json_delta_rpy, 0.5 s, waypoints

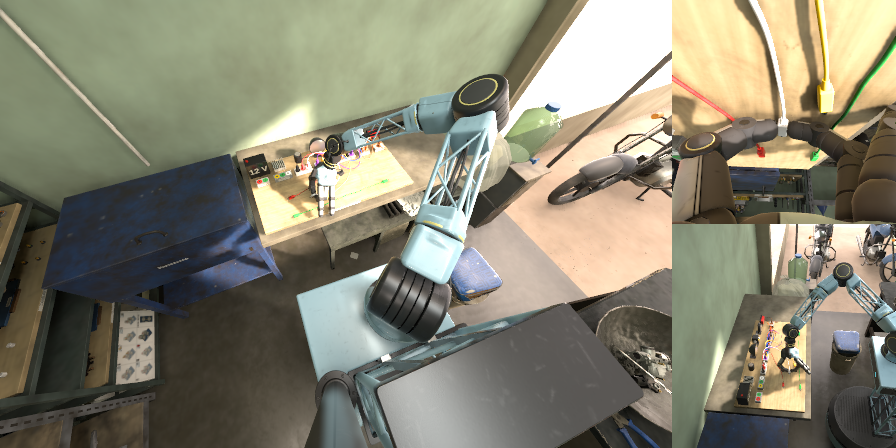R 651 59 23, -6 45 -89, -99 -12 1, 9, tips 0 -19 157, 30 123 159, 0 13 159, -30 124 157. Camera 4 181 853, 49 -17 -86, -33 -94 0

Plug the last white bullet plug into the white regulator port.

{"arm": {"position": {"x": -2.6, "y": -1.3, "z": 3.8}, "rotation": {"roll": -0.1, "pitch": 0.5, "yaw": 0.0}, "grip": 0.00, "thumb": {"thumb_x": 0.0, "thumb_y": 18.2, "thumb_z": -9.3}, "index": {"index_x": 0.0, "index_y": -13.3, "index_z": 10.5}, "middle": {"middle_x": 0.0, "middle_y": -28.0, "middle_z": -18.9}, "ring": {"ring_x": 0.0, "ring_y": -15.1, "ring_z": 10.4}}}
